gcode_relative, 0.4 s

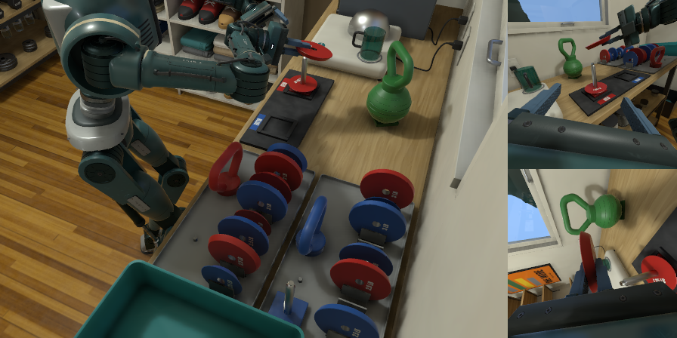R 571 -9 1054, 96 -6 -27, -27 -9 -96, 14. L 534 269 973, 34 -94 -10, -89 -29 -35, 110. Base. Camera 214 -1071 1712, 13 68 -72, 98 -19 0

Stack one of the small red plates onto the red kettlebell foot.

T1 G91 G1 X6.5 Y67.2 Z-44.6 A5.3 B-11.5 C0.9 S0.5
